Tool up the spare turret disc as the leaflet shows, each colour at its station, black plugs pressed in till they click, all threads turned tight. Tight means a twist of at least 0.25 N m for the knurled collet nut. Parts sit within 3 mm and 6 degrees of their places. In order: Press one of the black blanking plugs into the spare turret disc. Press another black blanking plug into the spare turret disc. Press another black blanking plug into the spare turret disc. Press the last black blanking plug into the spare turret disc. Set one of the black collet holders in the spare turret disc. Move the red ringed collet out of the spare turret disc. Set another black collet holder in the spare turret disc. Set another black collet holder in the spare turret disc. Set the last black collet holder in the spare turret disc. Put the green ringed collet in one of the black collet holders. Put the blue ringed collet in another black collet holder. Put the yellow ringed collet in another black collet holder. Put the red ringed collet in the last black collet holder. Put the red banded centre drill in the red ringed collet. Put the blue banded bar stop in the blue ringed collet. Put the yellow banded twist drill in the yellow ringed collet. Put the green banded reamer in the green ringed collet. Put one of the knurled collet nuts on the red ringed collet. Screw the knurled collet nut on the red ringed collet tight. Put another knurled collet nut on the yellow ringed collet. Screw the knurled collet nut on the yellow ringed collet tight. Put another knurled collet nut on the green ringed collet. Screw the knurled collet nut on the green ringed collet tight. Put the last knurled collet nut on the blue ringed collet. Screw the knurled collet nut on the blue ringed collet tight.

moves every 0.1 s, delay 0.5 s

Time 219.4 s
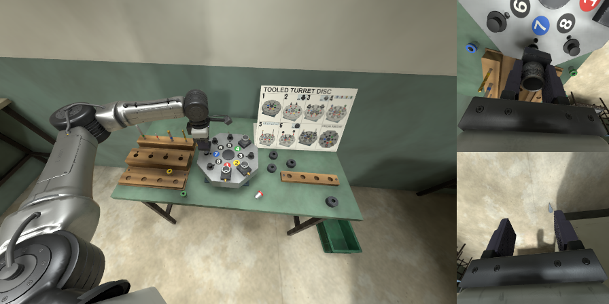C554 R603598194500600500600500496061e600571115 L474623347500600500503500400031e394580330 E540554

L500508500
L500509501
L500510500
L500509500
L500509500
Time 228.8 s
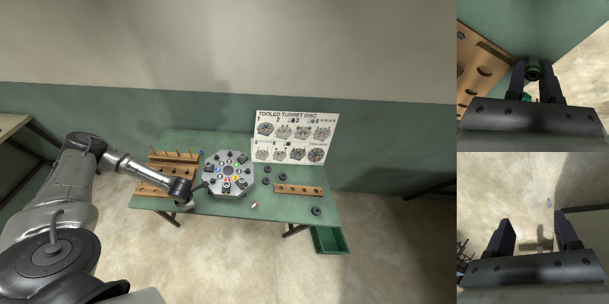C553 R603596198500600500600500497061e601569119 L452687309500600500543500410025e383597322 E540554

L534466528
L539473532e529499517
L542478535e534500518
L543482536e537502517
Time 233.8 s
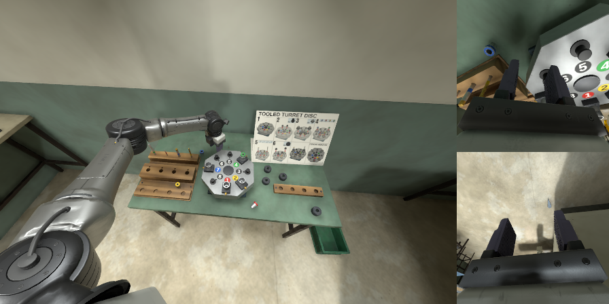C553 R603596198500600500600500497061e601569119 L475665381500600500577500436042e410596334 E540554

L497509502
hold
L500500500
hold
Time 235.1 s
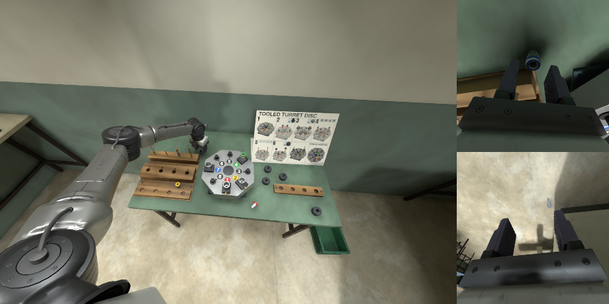C554 R605594198500600500600500496061e603568119 L461681390500600500588500453042e413601334 E540554

hold
L501500500500500500460
L501500500500499500460
L500499500500499500460
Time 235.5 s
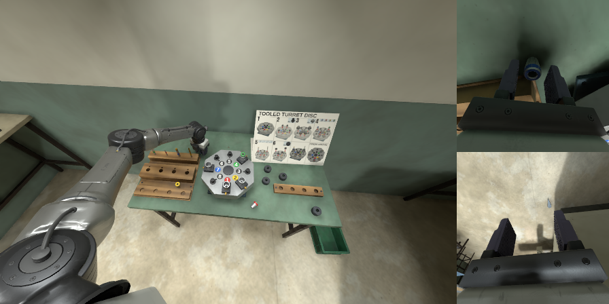C553 R603596198500600500600500497061e601569119 L457688388500600500589500454042e411604332 E540554

hold
L500500500500501500467
hold
L500500500500500500500
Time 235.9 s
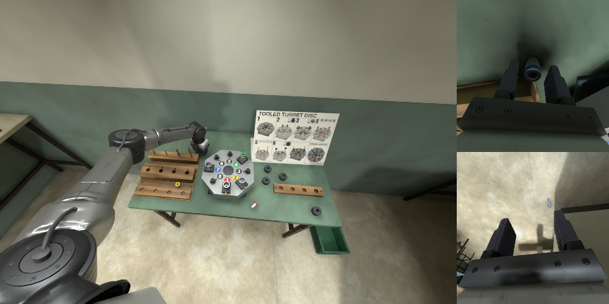C553 R603596198500600500600500497061e601569119 L457688388500600500589500454042e411604332 E540554

hold
hold
hold
hold
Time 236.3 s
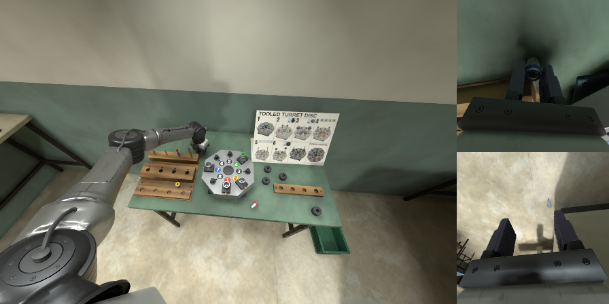C553 R603596198500600500600500497061e601569119 L457688388500600500589500454024e411604332 E540554

L501491499
L502479496
L505463489500501500500
L508452480500503500500
L513451469500504500500e474472498
L517454459500504500500
L519459454499505500500
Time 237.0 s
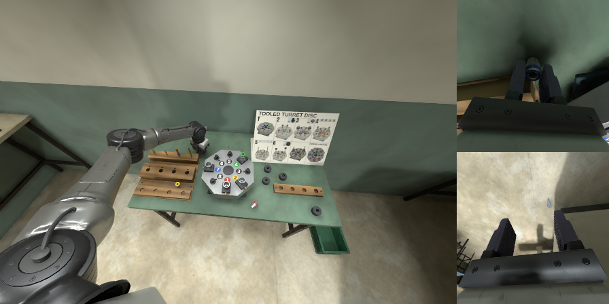C553 R603596198500600500600500497061e601569119 L457683388500600500589500454024e408602332 E540554

L520463451499505500500
L520470452499504500500
L518479455499504500500
L513492467
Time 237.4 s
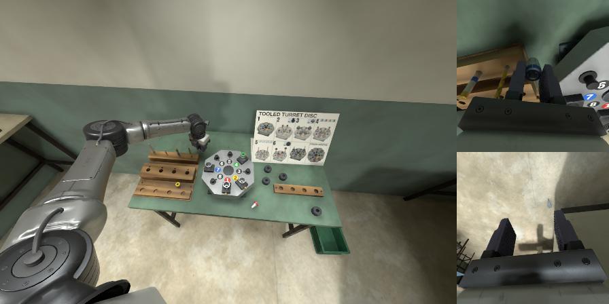C554 R605594198500600500600500496061e603568119 L467662376500600501586500449024e401590333 E540554

L508503481
L504505491500501500500
L502502497500501500500
hold
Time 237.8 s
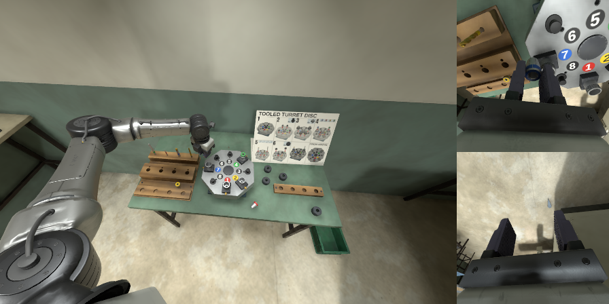C553 R603596198500600500600500497061e601569119 L471650355500600501583500444024e394588330 E540554

hold
L500502500
L500504500
L500507500
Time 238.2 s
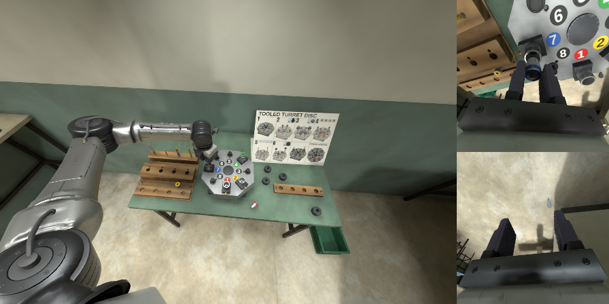C553 R603596198500600500600500497061e601569119 L473651349500600501582500443024e395589331 E540554

L500509500
L500511500
L500513500
L500513500
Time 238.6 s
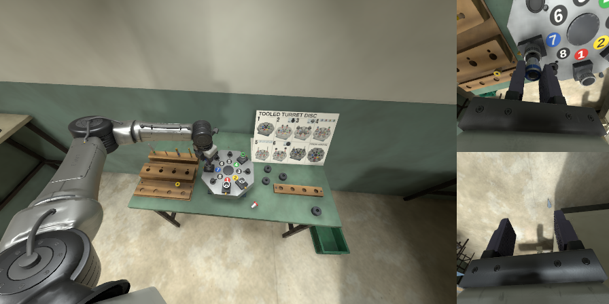C553 R603596198500600500600500497061e601569119 L473652349500600500582500443024e395589331 E540554

L500511500
L500506500
hold
hold
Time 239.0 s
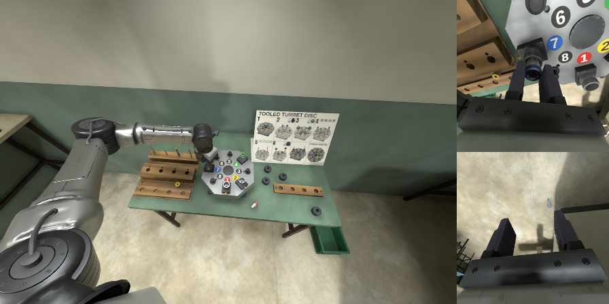C553 R603596198500600500600500497061e601569119 L473657349500600500582500443024e396591330 E540554

L500501500500500500510
hold
hold
hold
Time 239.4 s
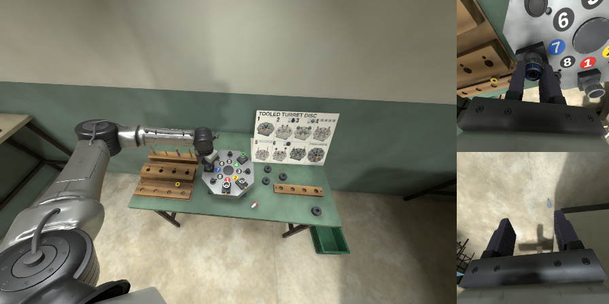C553 R603596198500600500600500497061e601569119 L473660349500600500582500443024e396592330 E540554

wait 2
L499495500
L499488500
L493483497500497500500
L482482493500494500500
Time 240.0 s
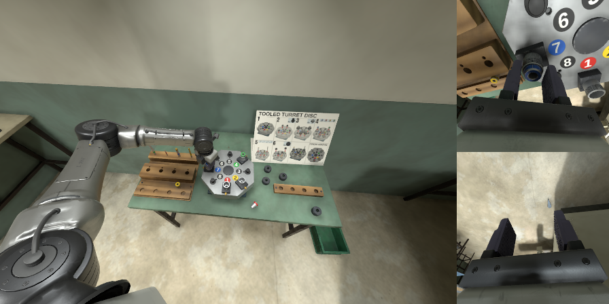C553 R603596198500600500600500497061e601569119 L473660349500600500582500443034e396592330 E540554

L469489489500491500507
L459503485500487500500
L454515483500484500500
L452521482500484500500
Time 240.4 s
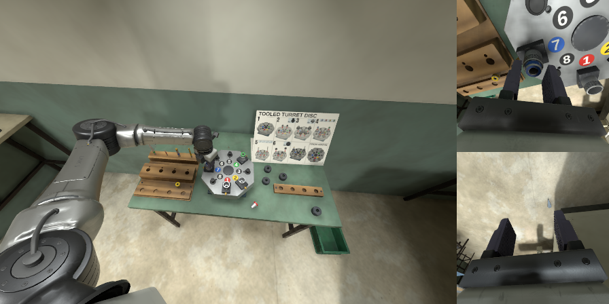C553 R603596198500600500600500497061e601569119 L472656349500600500583500444034e394590330 E540554

L454525483500484500500
L457529484500483500500
L464533486499485500500
L472536489499488500500
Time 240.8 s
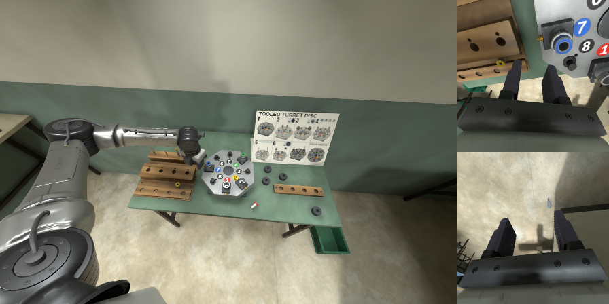C554 R605594198500600500600500496061e603568119 L459654344500600501592500460035e383584325 E540554

L482532494500492500500
L491522497500496500500
L497512499
L499505500
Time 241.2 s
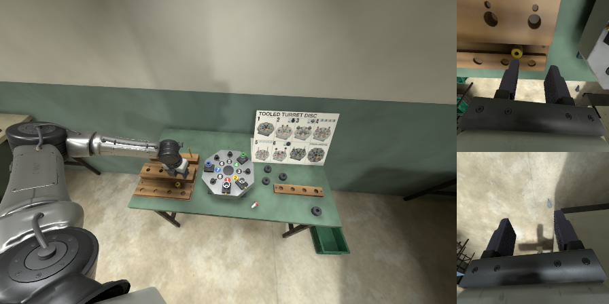C553 R603596198500600500600500497061e601569119 L437668336500600500599500484041e370581315 E540554

hold
hold
hold
L500504500
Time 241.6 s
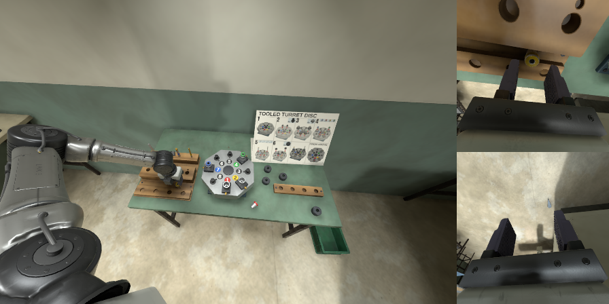C553 R603596198500600500600500497061e601569119 L432678334500600500600500491041e370583314 E540554

L500509500
L500514499
L500516499
L500513500
L500507500
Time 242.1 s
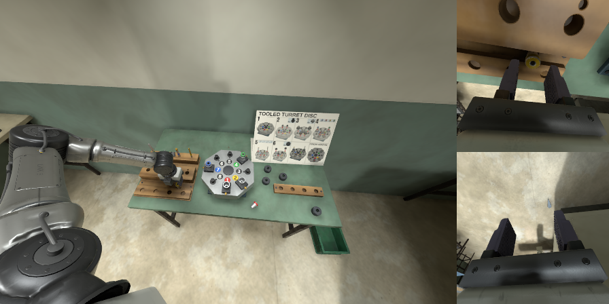C553 R603596198500600500600500497061e601569119 L432679334500600500600500491041e370583315 E540554

L500503501
hold
L500500500
L500500500500500500460
